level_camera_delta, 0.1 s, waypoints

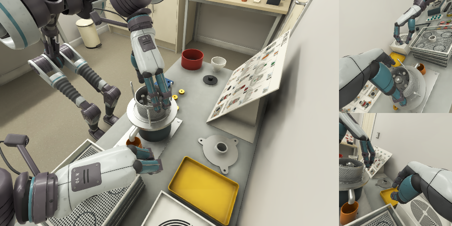R -62 360 134, 36 87 32, 89 -43 16, 15, tips 21 40 153, 30 76 154, 6 75 154. L -58 334 359, 0 100 -1, -48 1 88, 119, tips 22 12 152, 30 -127 154, 5 -128 155. Base. Camera 540, 0 77 63, 100 -1 0

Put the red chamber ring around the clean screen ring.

R500499501500501501501t499500499i500500500m500500500 L517461541500500500500t500513493i500487493m500487493 B500500500
